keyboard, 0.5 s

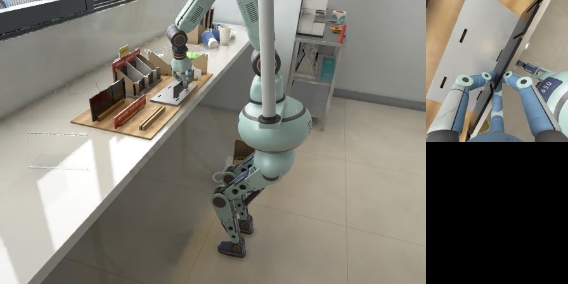R -104 616 1549, 11 94 32, 95 0 -32, 0, tips 0 -11 145, 4 4 145, -6 4 144. Base. Camera 1544, 3 52 86, 100 -5 0

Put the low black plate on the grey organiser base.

> f10 s1 z33
